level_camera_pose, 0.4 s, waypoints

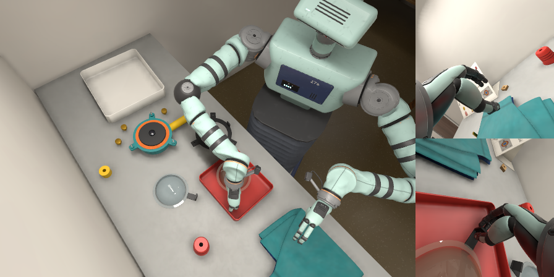R 104 954 261, 2 98 17, -11 17 -98, 14, tips 13 26 104, 18 52 105, 4 52 105. L 282 811 128, -33 83 -44, 50 55 67, 50, tips 13 -8 104, 18 -70 106, 3 -71 105. Base. Camera 979, 1 88 48, 100 -1 0
R526739315502598517489517402014t500500500i500500500m500500500 L571703282467583456550555567050t500500500i500500500m500500500 B500500500

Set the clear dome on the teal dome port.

R525733315500599516504516401020t499497500i499504501m500504501 Lt500501501
